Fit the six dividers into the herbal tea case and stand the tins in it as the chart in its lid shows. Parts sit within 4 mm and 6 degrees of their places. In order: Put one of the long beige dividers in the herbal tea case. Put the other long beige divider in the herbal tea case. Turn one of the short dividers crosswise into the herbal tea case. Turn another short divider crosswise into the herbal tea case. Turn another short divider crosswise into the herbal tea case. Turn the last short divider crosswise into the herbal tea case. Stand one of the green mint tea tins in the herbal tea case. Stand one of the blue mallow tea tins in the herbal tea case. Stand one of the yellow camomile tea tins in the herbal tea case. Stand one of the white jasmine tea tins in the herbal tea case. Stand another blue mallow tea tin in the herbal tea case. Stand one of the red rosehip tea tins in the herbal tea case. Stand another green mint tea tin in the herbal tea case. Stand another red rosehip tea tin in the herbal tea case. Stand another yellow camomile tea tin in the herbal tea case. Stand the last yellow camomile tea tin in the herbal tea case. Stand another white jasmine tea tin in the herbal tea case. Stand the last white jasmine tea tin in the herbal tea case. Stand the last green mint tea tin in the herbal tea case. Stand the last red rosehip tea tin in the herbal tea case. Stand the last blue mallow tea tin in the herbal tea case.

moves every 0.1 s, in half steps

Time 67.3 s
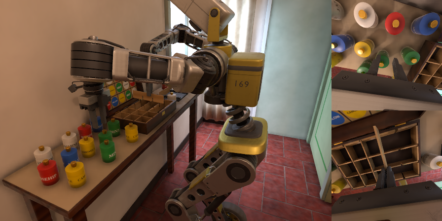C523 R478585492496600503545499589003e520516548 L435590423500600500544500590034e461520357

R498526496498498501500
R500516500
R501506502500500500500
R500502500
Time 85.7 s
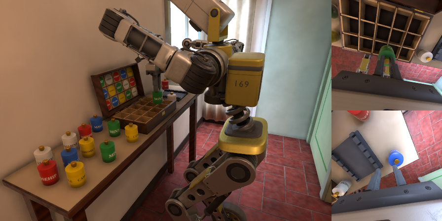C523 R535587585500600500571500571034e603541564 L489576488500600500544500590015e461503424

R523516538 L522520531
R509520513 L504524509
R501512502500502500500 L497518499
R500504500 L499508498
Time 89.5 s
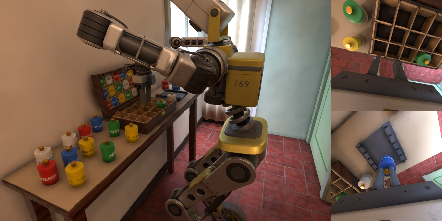C523 R512583560501600501570499571015e583530570 L475583456500600501544499590034e454506390

R433488419498498501500e417458504 L452514399e513528382
R433490419498498501500 L453514403e521534386
R431490420 L457516410e527538397
R431490420500496500500 L468520431e523534426
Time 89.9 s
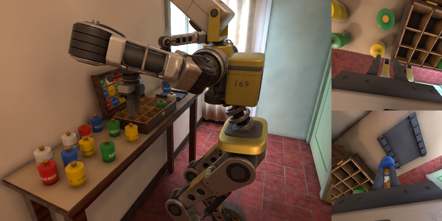C523 R497580542501600500569499572015e564521570 L465586435500600501544499590034e459513365

R433490419 L483526462e513520462
R433488419 L493524486e502512490
R433488419499498503500 L498512496498502501500
R432490418 L500502500
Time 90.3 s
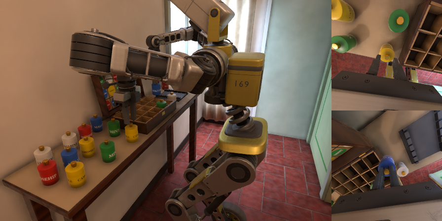C523 R483578525501600500568499573015e543516563 L463590430500600500545500589034e460516360

R432490418498496501500
R435492423
R440496429e431490447
R456506448501498502500
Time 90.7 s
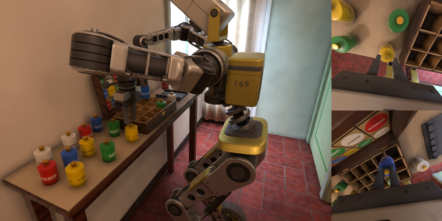C523 R469577508501600500567500575015e525514552 L463590430500600500545500589034e460516361

R479520477
R496524496
R501516502
R501506502
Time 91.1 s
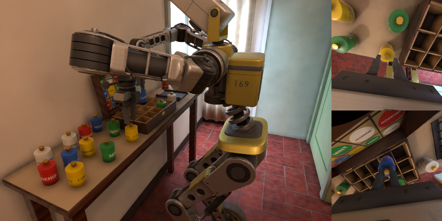C523 R466581505500600500566500575015e522515550 L463590430500600500545500589034e460516361

hold
hold
R500504500 L500510500
R500508500 L498520501
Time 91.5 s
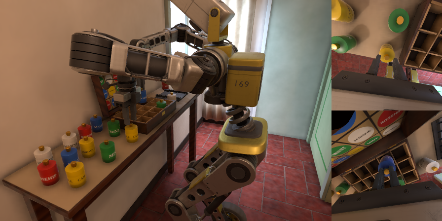C523 R466581505500600500566500575015e522515550 L463591430500600500545500589034e460516361

R500516500 L498524501
R500522500 L498522501
R500522500 L500514500
R500520500
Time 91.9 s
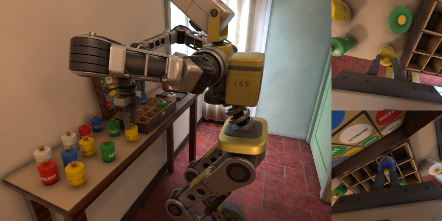C523 R466586505500600500566500575015e521517550 L463595430500600500545500589034e459518362

R500520500
R500522500
R500520500
R500520500
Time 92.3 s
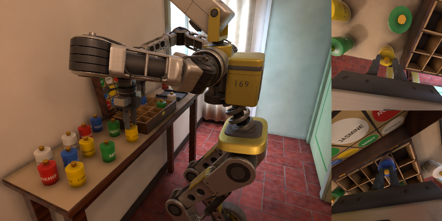C523 R466590505500600500566500575015e520519550 L463595430500600500545500589034e459518362

R500518500
R500516500
R500510500
hold
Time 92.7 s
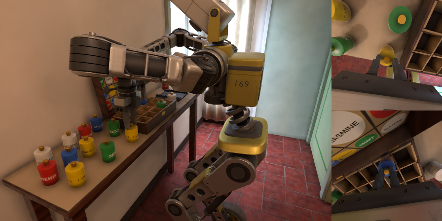C523 R466593505500600500566500575015e520521550 L463595430500600500545500589034e459518362

hold
R500502500498500501519 L500500500500500500466
hold
hold
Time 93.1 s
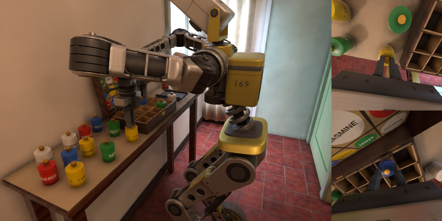C523 R466593505500600500566501575034e520521550 L463595430500600500545500589015e459518362

hold
R500488500 L500490500
R500468500 L499470503
R512448505 L503448510
R531436518502498499500e535462516 L509430522
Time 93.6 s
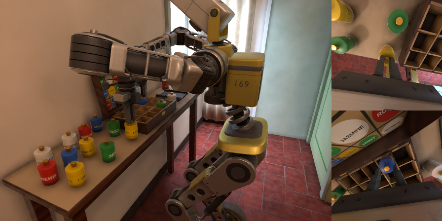C523 R467587505499600500566501575034e522519551 L463589431500600500545500589015e460516361

R555446530499496498500e553468530 L521428541
R573472539499496498500 L530438561
R585496545500496500500 L537458578e487450585
R589506547500494500500 L539476588e487454596
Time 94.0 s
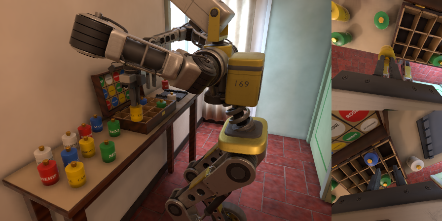C523 R482580513500600500564500577034e536515560 L469576443500600500545501589015e458506374

R589510547500494500500 L543488590e489468604
R589514547501494497500 L543498590e495478606
R581520542501496497500 L543504590e501484605
R569530535500496500500 L543506590e504492603
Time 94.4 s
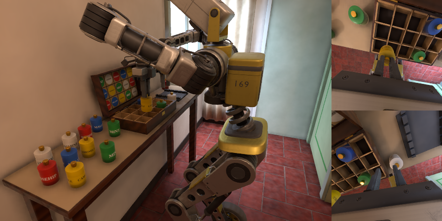C523 R500583523500600500560500580034e556519568 L478575463500600499545501589015e457500397

R547536526 L540508585e510498596
R521534512 L536510576e513502583
R505524502 L524516553e510506560
R500510500 L510524524e502508530
